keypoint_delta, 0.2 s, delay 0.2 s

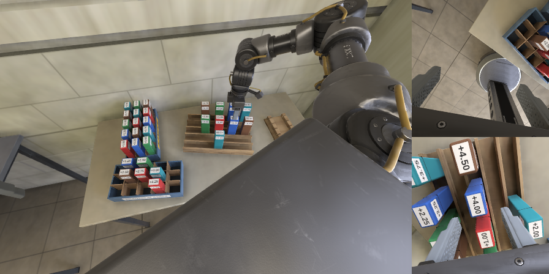R 139 586 519, 0 100 0, -6 0 -100, 58. L -488 381 55, 0 100 0, 82 0 57, 110. Base. Head -35 57. Camera 1619, 0 84 54, 100 0 0

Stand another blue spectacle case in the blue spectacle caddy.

R506509504502500500502501500 L499501500
